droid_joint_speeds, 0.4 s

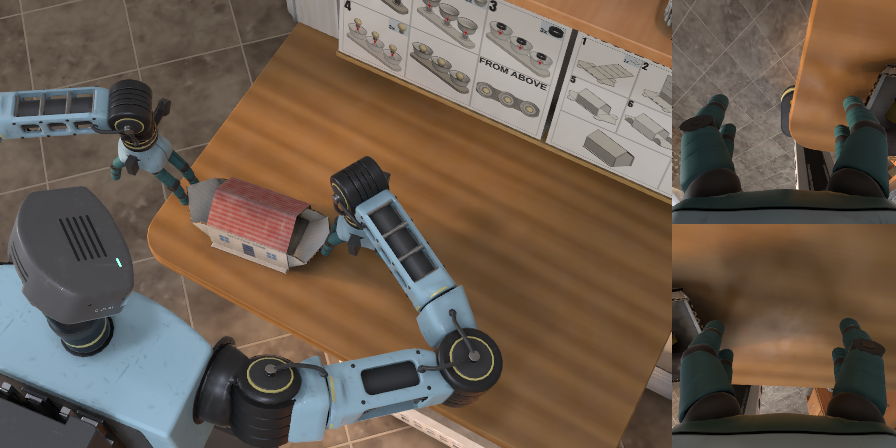R joints 64 57 -64 116 -102 101 -35, 427 -233 61, 0 -4 -100, 0 -100 4, 112, tips 18 -70 129, 19 66 131, -19 66 131, -19 -69 130. L joints 84 49 -87 114 -95 92 -25, 428 168 61, 0 4 -100, 0 -100 -4, 112, tips 19 69 130, 19 -66 131, -19 -66 131, -19 69 130. Torso joints 657. Camera -253 -534 1582, 41 22 -88, 38 -92 -5

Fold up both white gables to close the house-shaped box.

[0.00, 0.01, 0.01, 0.01, 0.00, -0.01, 0.00, 0.00, 0.000, 0.007, 0.005, 0.000, 0.000, 0.000, 0.000, 0.000, 0.000, 0.000, 0.012, 0.006, 0.01, 0.00, -0.01, 0.01, 0.00, 0.00, 0.02, 0.00, 0.000, -0.005, 0.004, 0.000, 0.000, 0.000, 0.000, 0.000, 0.000, 0.000, -0.004, 0.001, -0.001]
